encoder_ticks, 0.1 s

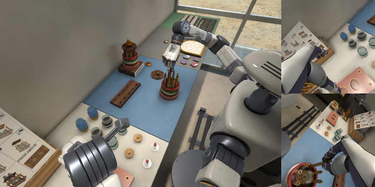R joints 94 50 -64 102 123 -88 -37, 454 -147 253, 1 1 -100, -13 99 0, 4, tips 15 35 125, 24 51 125, 7 57 126, -10 41 64, -22 39 57. L joints 8 94 36 106 95 -96 18, 411 471 329, 0 0 -100, -100 0 0, 96, tips 15 12 123, 21 -106 124, 4 -106 125, -13 -107 122, -28 -104 102. Torso joints 574. Base. Camera 181 495 792, 42 -53 -74, -80 -60 -3
3115,2612,1315,3210,3444,1051,1631,4,15,35,125,24,51,125,7,57,126,-10,41,64,-22,39,57,2138,3113,2461,3249,3129,955,2249,96,15,12,123,21,-106,124,4,-106,125,-13,-107,122,-28,-104,102,574,0,0,2048

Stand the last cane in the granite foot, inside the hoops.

3113,2614,1311,3216,3435,1049,1630,0,15,38,124,23,50,125,7,53,124,-10,41,64,-21,39,57,2138,3113,2461,3249,3129,955,2249,96,15,12,123,21,-106,124,4,-106,125,-13,-107,122,-28,-104,102,574,0,0,2048
